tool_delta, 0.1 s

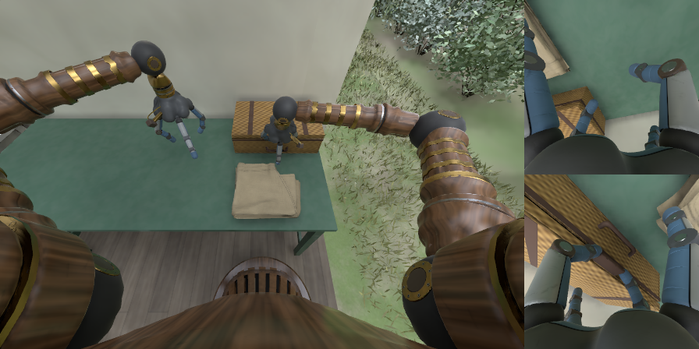R 77 611 613, 1 90 44, -100 0 2, 54, tips 0 -38 179, 116 0 177, 0 36 178, -116 0 177. L -312 509 538, 0 100 0, -89 1 -46, 90, tips 0 55 179, 146 0 158, 0 -55 179, -146 0 157. Base. Head 0 56. Camera 1544, 0 83 55, 100 0 0

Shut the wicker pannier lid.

R501501502500500500485t500517493i500500500m501479491r499500500 L500500500t500500500i500500500m500500500r500500500 B500500500
